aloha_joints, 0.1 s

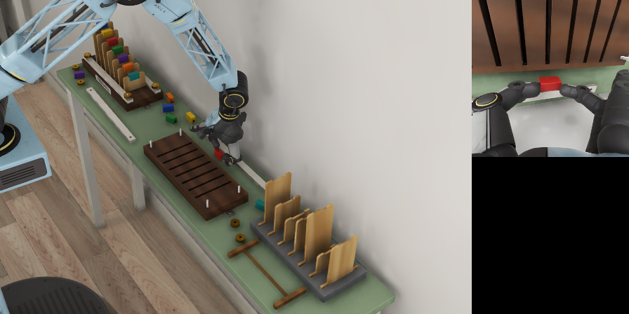R joints 20 47 8 105 15 34 -121, 685 -86 47, -1 26 -97, -5 96 26, 31, tips 0 -28 157, 30 117 164, 0 26 160, -30 117 164. Torso joints 569. Base. Camera -60 -1420 1284, 40 66 -63, 86 -51 0
[0.358, 0.819, 0.144, 1.837, 0.264, 0.587, -2.104, 0.20, 0.000, -0.028, 0.157, 0.030, 0.117, 0.164, 0.000, 0.026, 0.160, -0.030, 0.117, 0.164, 0.569, 0.000, 0.000, 0.000]

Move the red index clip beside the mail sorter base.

[0.328, 0.771, 0.137, 1.893, 0.320, 0.544, -2.001, 0.11, 0.000, -0.024, 0.156, 0.030, 0.119, 0.161, 0.000, 0.018, 0.157, -0.030, 0.119, 0.161, 0.569, 0.000, 0.000, 0.000]
